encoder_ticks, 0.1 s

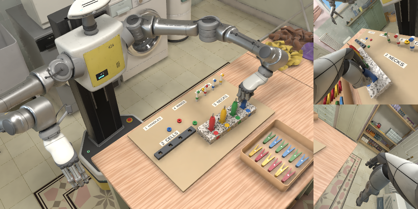R joints 47 96 -19 101 -95 81 -148, 553 -453 249, 0 0 -100, 98 -17 0, 104, tips 9 -10 133, 25 112 135, 7 113 135, -11 113 131. L joints 86 50 -71 44 130 -99 -91, 728 324 108, 0 0 -100, 31 95 0, 14, tips 15 -30 134, 16 -70 136, 7 -49 68, -11 -47 60. Torso joints 620. Base. Camera 1128 -572 1076, -51 45 -73, 70 71 -6
2580,3138,1830,3192,967,2975,359,104,9,-10,133,25,112,135,7,113,135,-11,113,131,3028,2613,1239,2547,3523,927,1008,14,15,-30,134,16,-70,136,7,-49,68,-11,-47,60,620,0,0,2048

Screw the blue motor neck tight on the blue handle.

2581,3138,1831,3193,967,2976,360,104,9,-10,133,25,112,135,7,113,135,-11,113,131,3021,2691,1206,2680,3554,1065,1148,14,15,-30,134,17,-71,136,7,-49,68,-11,-47,60,620,0,0,2048
